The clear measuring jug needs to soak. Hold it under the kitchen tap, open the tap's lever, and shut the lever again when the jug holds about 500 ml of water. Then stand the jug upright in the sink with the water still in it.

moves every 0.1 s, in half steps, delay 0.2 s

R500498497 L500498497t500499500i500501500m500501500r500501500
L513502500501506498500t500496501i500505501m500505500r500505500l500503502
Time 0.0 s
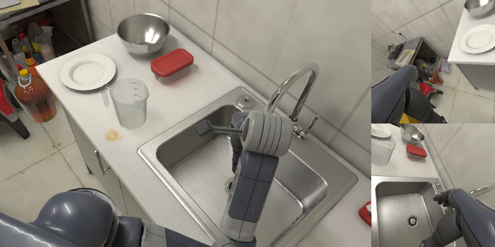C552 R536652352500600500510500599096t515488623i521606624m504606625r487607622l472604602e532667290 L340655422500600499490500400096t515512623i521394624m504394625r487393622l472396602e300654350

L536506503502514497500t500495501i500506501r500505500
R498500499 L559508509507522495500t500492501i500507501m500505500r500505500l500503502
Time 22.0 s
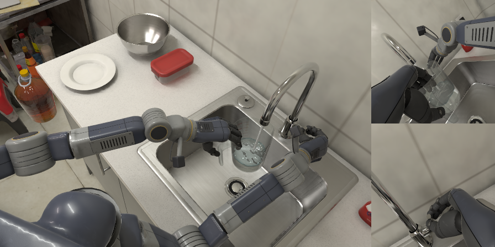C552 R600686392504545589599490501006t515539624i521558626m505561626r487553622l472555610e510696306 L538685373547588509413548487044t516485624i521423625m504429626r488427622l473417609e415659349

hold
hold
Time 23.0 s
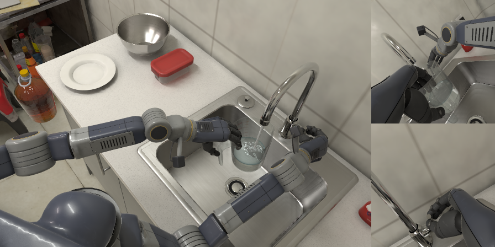C552 R600686392504545589599490501006t515539624i521558626m505561626r487553622l472555610e510696306 L538685373547588509413548487044t515485624i520423625m504429625r488427622l473417609e415659349

hold
Ri499488496m499483491 Ll499502500
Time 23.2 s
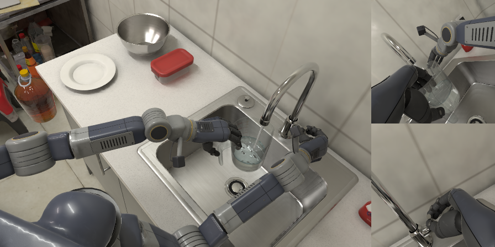C552 R600686392504545589599490501006t515539624i521558626m505561626r487553622l472555610e510696306 L538685373547588509413547487044t515485624i521423625m504429625r488427622l473418609e415659349

hold
hold
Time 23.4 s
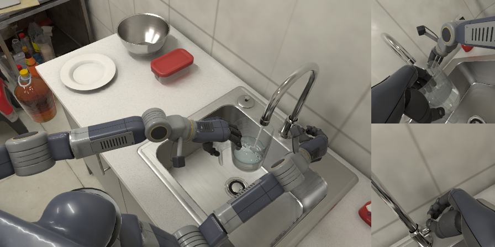C552 R600686392504545589599490501006t515539624i521558626m505561626r487553622l472555610e510696306 L538685373547588509413547487044t515485624i521423625m504430625r488427622l473417609e415659349

hold
Li500519496l499504501
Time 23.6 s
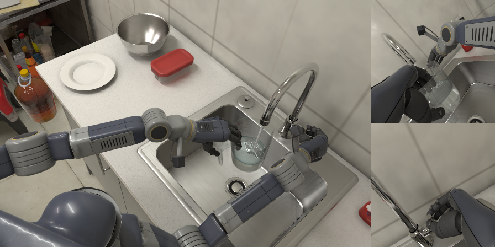C552 R600686392504545589599490501006t515539624i522558626m502560625r487553622l472555610e510696306 L538685373547588509413547487044t515485624i521423625m504429625r488427622l473417609e415659349

hold
hold
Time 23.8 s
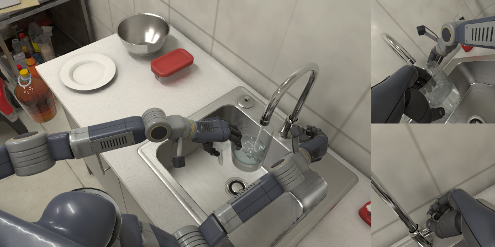C552 R600686392504545589599490501005t515539624i522558626m501560625r487553622l472555610e510696306 L538685373547588509413547487044t515485624i521423625m504429625r488427622l473417609e415659349

Ll500502500
L494492495502500497500
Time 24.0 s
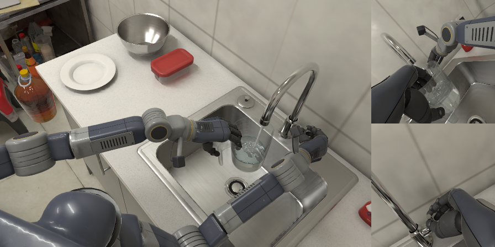C552 R600686392504545589599490501005t515539624i522558626m501559624r487553622l472555610e510696306 L538685373547588509413547487044t515485624i521423625m504430625r488427622l472418609e415659349

hold
R493496499t506522491i498487495m503487494
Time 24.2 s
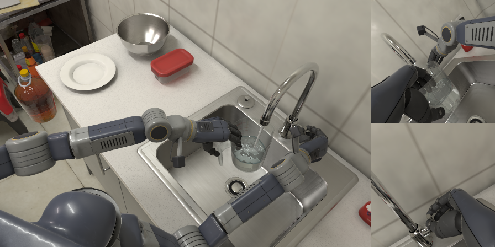C552 R600686392504545589599490501005t516539624i522558626m501559624r487553622l472555610e510696306 L538685373547588509413547487044t515485624i521423625m504429625r488427622l473417609e415659349

Rt507522491i498483494m501503504r500499500l500499500 L494494498
Lt500452481l499503501
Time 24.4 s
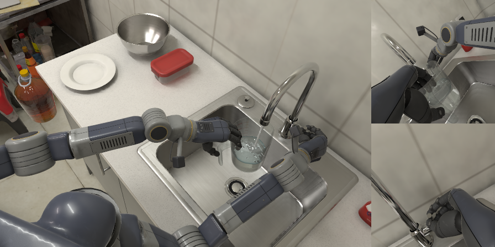C552 R599686392503545589600490501000t516541623i522560626m504546618r487553622l472555610e510696306 L538685373546588509413547487044t515485624i521423625m504429625r488427622l473417609e415659349

hold
R497496498i497481492m500501501l501499500
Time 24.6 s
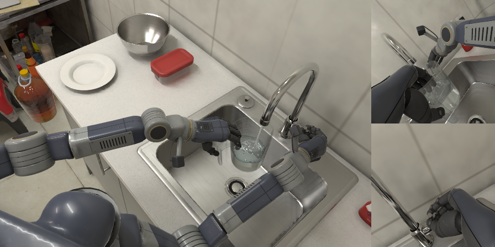C552 R599686392503545589600491502000t516542624i523560627m504547620r487552622l472554610e510696306 L537685373546588509413547487044t515485624i521423625m504429625r488427622l473417609e415659349

hold
hold
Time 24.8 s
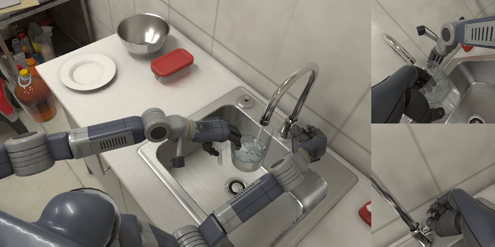C552 R599686392503545589600491502000t516542624i523560627m505547620r487552622l472554610e510696306 L538685373546588509413547487044t515485624i521423625m504430625r488427622l472417610e415659349

Ri499483493
hold
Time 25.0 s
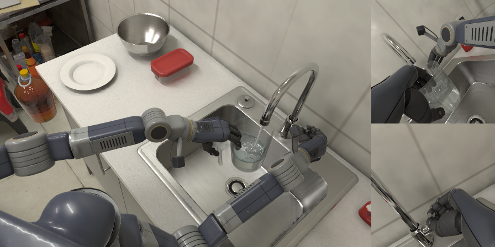C552 R599686392503545589600491501000t516541624i521560626m504547620r487552622l473553610e510696306 L538685373546588509413547487044t515485624i521423625m504430625r488427622l472417610e415659349

R501494498499500502500t506520491i498481493
R515486510496500505500
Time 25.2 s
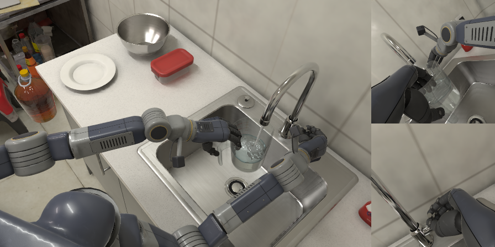C552 R599686392503545589600491501000t516542624i522560626m504547620r487552622l473553610e510696306 L538685373546588509413547487044t515485624i521423625m504430625r488427622l472417610e415659349

R530476524494500508500t506518493i498483494
R539478531491500511500t506521491i499482493
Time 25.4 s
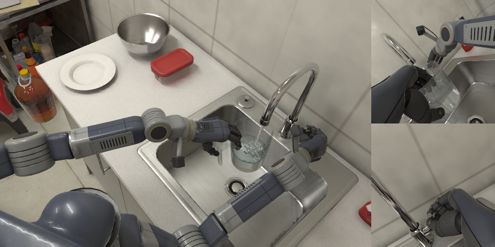C552 R600686393502546589600492502000t516541624i521560626m505546620r487552622l473553610e511696306 L538685373546588509413547487044t515485624i521423625m504430625r488427622l472417610e415659349

R541484532491500511500
R533490526493502509500t505522490i499481492r500499500l500499500
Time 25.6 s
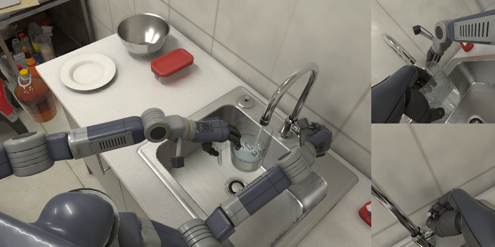C552 R603684396500548588600495502000t516541624i521560626m505544618r487552622l473553610e514692308 L537685373546588509413547487044t515485624i521423625m504430625r488427622l472417610e415659349

R525494520495502506500m500505504
R517496514498502503500
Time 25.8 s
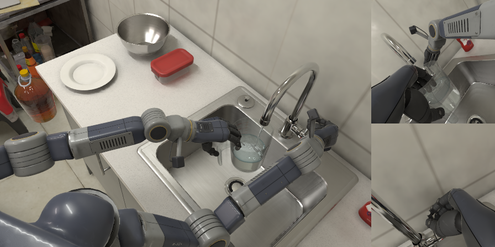C552 R608683400497552586600501502000t517541624i520560626m505543617r487552622l473553610e521683313 L537685373546588509413547487044t515485624i521423625m504430625r488427622l472417610e415659349

R516494512499502502500t501525489i500485494m499511508
Rt499527488i500488495m499511508
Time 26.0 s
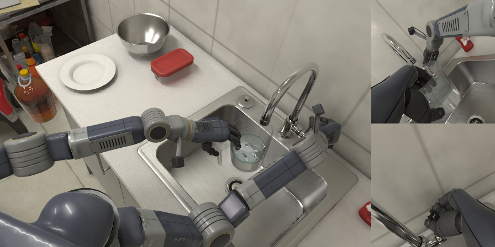C552 R609683400496553585600503503000t519538625i520556625m505539615r487551622l473552610e522681314 L537685373546588509413547487044t515485624i521423625m504430625r488427622l472417610e415659349

hold
hold
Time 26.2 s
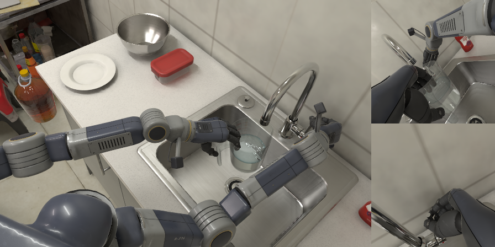C552 R610683400496554584600504502000t519537625i520554624m505537614r487551622l473552610e522679315 L537685372546588509413547487044t515485624i521423625m504430625r488427622l472417610e415659349

L503496500
Rt499520492i500492497m499508506 L500498500
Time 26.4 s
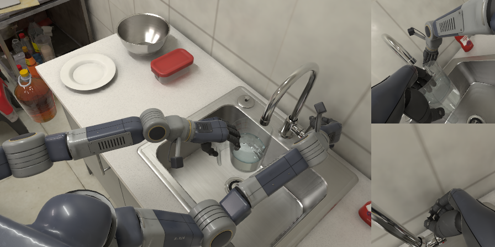C552 R610683401496554584600504502000t519537625i520553624m505537614r487551622l473552610e523679315 L537685373546588509413547487044t515485624i521423625m504430625r488427622l472417610e415659349

R509494507t500506498i500498499m500503502 L493508505501498498500
R507492508502500497500t500499500i500501500m500502500r500501500l500501500 L484524513500498500500
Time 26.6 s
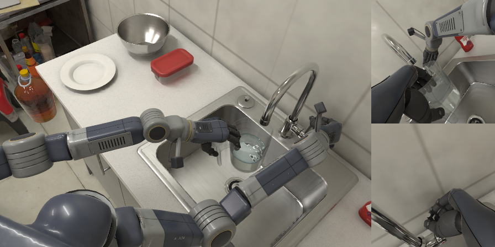C552 R610683401496554584600504502000t519537625i520553624m505537613r487551622l473552610e523679315 L537685372547588509413547487044t515485624i521423625m504430625r488427622l472417610e415658349

R503492505t500499500i500504501m499504502r500503500l500503500 L472538519499496502500
R499490502t500499500i500505501m498507504r500504500l500504500 L463544521498494503500
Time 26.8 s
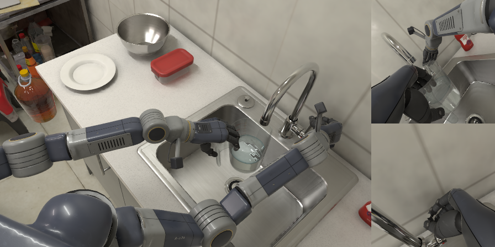C552 R610683401496554584600503502000t519534625i521552624m507535611r487551622l473552610e523679315 L536686373546588509413547486044t515485624i521423625m504430625r488427622l472417610e414659349

R494490498502500497500t499499499i500506500m498510506r500506500l500506500 L454548522499494504500e467528522
Rt498491498i500514500m499524512r500516500l500515500 L451552523499494504500e468528521
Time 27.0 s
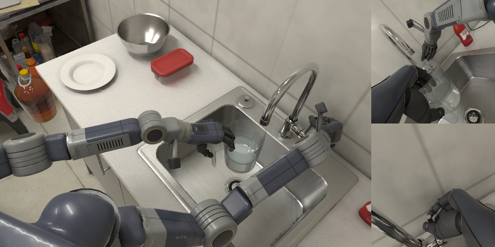C552 R611684401496553584600503502000t519531626i521555624m506534609r488553622l473554609e523679315 L533692376543590509412544484044t515485624i521423625m504430625r488427622l472417610e412662351

R494492498t496488498i500513501m499535515r500513500l500516500 L453556524498494503500e470530515
R497492498t497491499m498544516r500510499l500511500 L457560522496494505500e475530509
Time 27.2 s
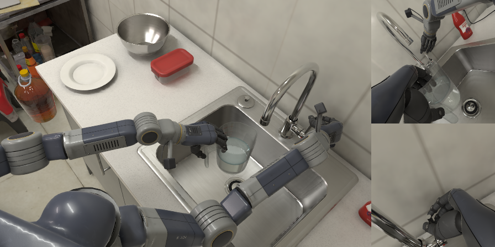C552 R610683401497553585600502502001t519531625i521559624m506536609r487556622l473558610e522679315 L528698379540591509411541482044t515485624i521423625m504430625r488427622l472417610e408665354

R501494498t498497500m499546515r500506500l500507500 L467562519499496504500
R498500509501500498500t499501501i500502500m500537509 L476564514500498503500
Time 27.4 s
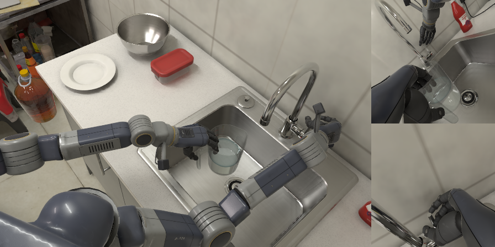C552 R610682399498553585600502502026t516521624i521570625m505554617r487568622l473571610e522680314 L522707382537593508410538478044t515485624i521423625m504430625r488427622l472417610e403670356

R494500501m500501501 L483560509500498500500
R491492493501500498500m500488500r500501500 L487554500
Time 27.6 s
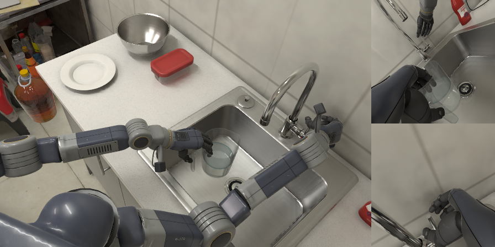C552 R610683401497553585600502502040t516521624i521570625m504581625r487570622l473573610e522680314 L520713383535593508410536477044t515485624i521423625m504430625r488427622l472417610e402671356

R492486481m500485499e504500488 L492544494
R496484476 L495536496
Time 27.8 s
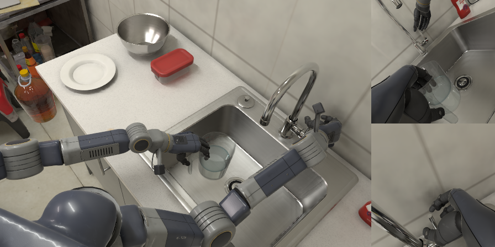C552 R610683401498552585600501502040t515522625i521571625m504583626r487572622l473574610e522681315 L519721385534594508409535476044t515485624i521423625m504430625r488427622l472417610e402674354

R498480470 L497526498
R496472466 L497520498
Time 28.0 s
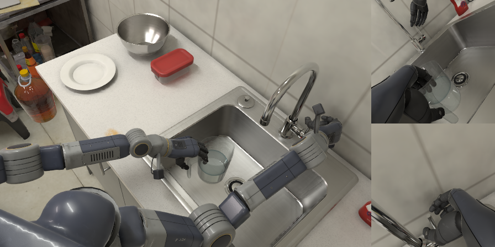C552 R609681398498552585600501502035t515522625i521571625m504572625r487572622l472574610e522681312 L518727385534594508409535476044t515485624i521423625m504429625r488427622l472417610e404676351

R491460460 L497512498
R486448456 L495504496
